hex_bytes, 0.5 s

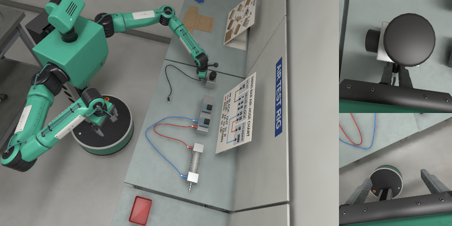R -222 972 437, 12 99 -6, -46 1 -89, 110. L 350 1278 947, 30 95 -6, -23 1 -97, 14. Base. Camera 2177, 7 89 46, 100 -7 0

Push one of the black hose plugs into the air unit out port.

7FB8027FE8008008000007FA7FF7F2800800800BD4800800800
